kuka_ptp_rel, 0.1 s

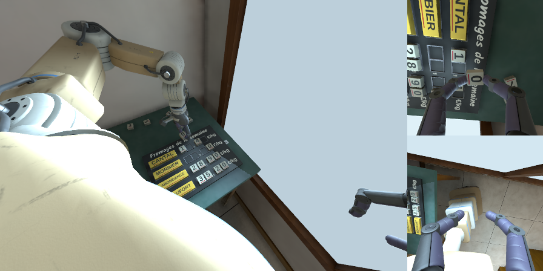R joints 139 25 -112 126 -63 35 -68, 293 -180 1134, 0 0 -100, -18 -98 0, 40, tips 0 -29 146, 0 28 147. L joints 98 61 -113 117 -74 -4 45, 316 377 932, 0 -1 -100, 17 99 -1, 25, tips 0 21 145, 0 -20 146. Torso joints 570. Base. Head 40 52. Camera 74 50 1432, 47 39 -79, 64 -77 0

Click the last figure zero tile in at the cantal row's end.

R: PTP_REL {A1 0.03, A2 -0.03, A3 0.06, A4 0.06, A5 0.01, A6 0.01, A7 0.11}
R: GRIP(39.9)
L: PTP_REL {A1 -1.00, A2 -4.00, A3 0.50, A4 -3.26, A5 0.53, A6 0.60, A7 -0.78}
L: GRIP(10.5)
SET_base({forward -0.1, left 0.1, turn_left 0.05})
